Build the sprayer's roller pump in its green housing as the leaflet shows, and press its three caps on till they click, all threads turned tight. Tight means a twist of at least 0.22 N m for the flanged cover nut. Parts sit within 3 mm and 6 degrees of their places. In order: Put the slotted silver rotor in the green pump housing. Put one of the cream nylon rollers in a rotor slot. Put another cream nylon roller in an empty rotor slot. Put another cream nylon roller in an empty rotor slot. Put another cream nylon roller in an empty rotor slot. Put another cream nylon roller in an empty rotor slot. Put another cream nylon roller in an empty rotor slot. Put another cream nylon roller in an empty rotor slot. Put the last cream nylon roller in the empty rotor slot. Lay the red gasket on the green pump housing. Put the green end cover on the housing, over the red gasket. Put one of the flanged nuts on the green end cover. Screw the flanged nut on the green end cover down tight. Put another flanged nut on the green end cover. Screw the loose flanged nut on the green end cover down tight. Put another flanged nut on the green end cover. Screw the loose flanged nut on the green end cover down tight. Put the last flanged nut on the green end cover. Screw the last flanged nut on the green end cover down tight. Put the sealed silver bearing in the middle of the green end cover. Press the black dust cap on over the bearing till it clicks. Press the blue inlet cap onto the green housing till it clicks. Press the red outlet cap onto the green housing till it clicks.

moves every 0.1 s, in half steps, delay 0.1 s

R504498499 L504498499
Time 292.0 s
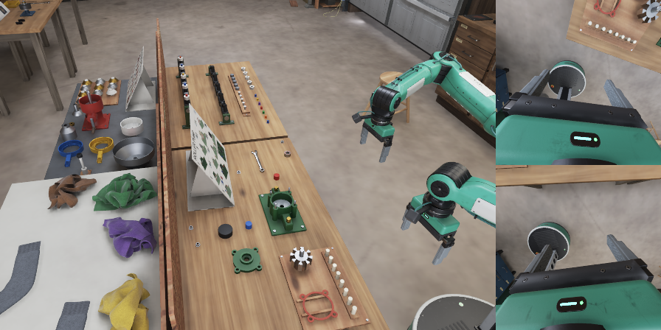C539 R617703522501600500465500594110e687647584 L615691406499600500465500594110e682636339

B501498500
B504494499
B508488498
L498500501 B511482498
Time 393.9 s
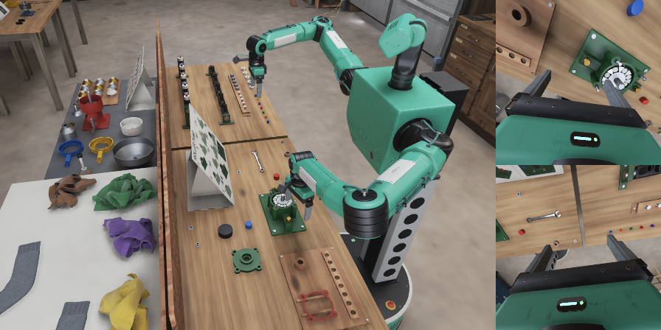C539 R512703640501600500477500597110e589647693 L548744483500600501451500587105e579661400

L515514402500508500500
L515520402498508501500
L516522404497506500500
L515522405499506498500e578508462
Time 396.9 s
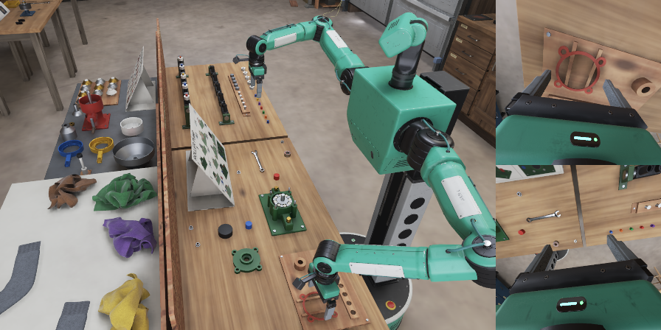C539 R512703640501600500477500597110e588647693 L558762407500600500471500596105e638669377

L502528499
Re497496497 L502528499e483500501
L503518500
hold
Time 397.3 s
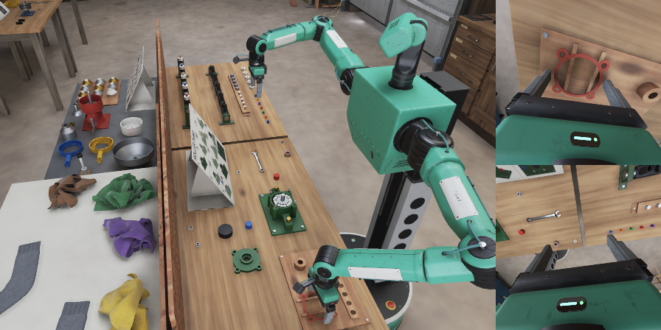C539 R512703640501600500477500597110e588647693 L558769407499600500471500596105e636669377

hold
hold
L500498500500500500460
L500498500500500500460
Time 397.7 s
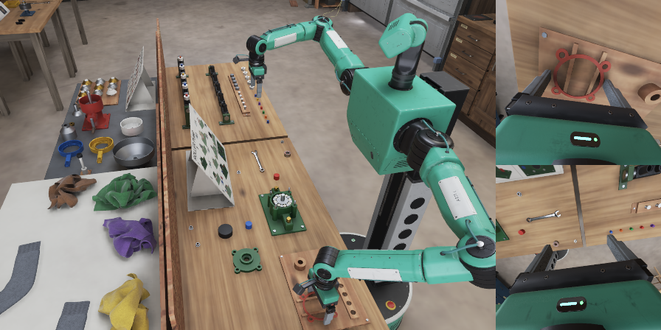C539 R512703640501600500477500597110e589647693 L558769407499600500471500596105e636669377

L501498502500500500460
L503498500500500500490
L502500499500500500490
L502500499500500500490
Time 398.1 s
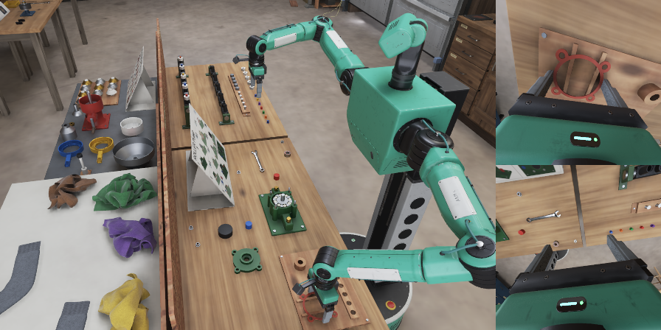C539 R512703640501600500477500597110e589647693 L558769407499600500471500596095e635669377

hold
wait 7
L503484500
L501468504
L494462534
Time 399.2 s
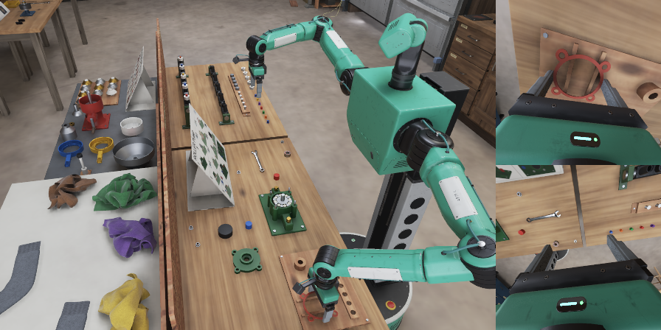C539 R512703640501600500477500597110e588647693 L558765407499600500471500596095e637669377

L488462567
L483464586
L481470593e435484509
L481474596
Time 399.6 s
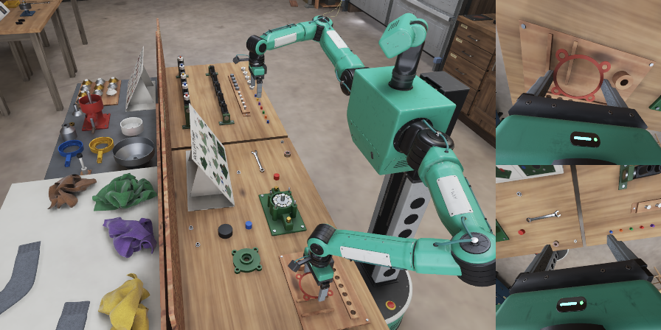C539 R512703640501600500477500597110e588646693 L554758425499600500471500596095e627667378

L482474598
L484474596
L484472596e418488526
L482472598e411486534
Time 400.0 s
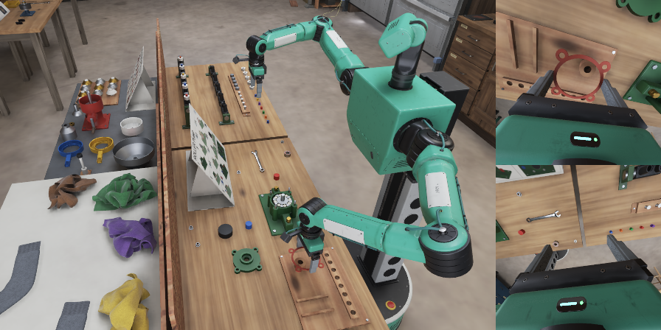C539 R512703640501600500477500597110e589647693 L550752447500600500471500596095e610664383

L481472596e411488540
L482472595e414486543
L482474595e415484547
L482478598
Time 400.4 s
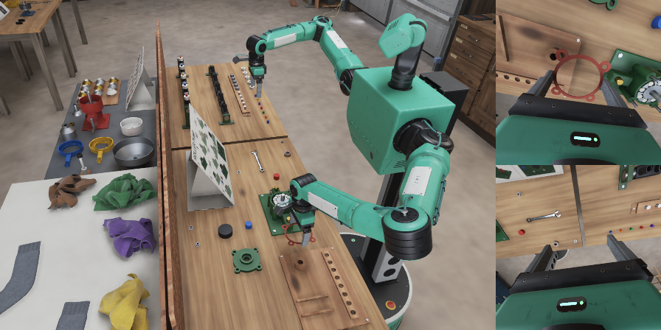C539 R512703640501600500477500597110e589647693 L545746468500600500471500596095e590661392

L482482598
L482488598
L482492598
L482494598e424498581
